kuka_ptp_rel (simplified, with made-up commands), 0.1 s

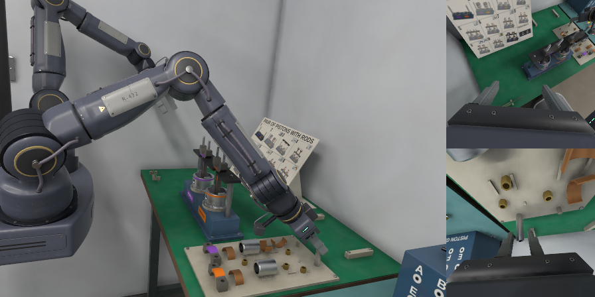R joints -11 66 -45 79 119 13 -103, 702 -335 59, 69 -15 -71, 21 98 0, 30. L joints 9 0 -7 110 13 44 -63, 451 285 298, 47 -33 -82, -57 -82 0, 92. Torso joints 550. Base. Camera 152 -910 484, 39 88 -25, 92 -38 10

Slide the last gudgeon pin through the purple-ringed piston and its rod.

R: GRIP(0.0)
